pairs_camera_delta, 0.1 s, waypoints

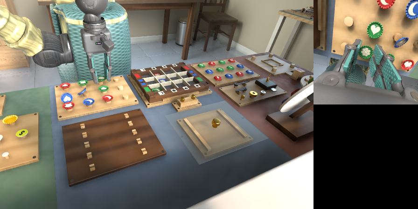R -189 -102 671, -6 79 61, -91 21 -36, 30. Camera 381, 7 -79 -61

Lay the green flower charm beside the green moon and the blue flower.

position x=+21 y=-15 z=-11 rotation rx=+0.2 ry=+0.2 rz=+0.2 grip=-6
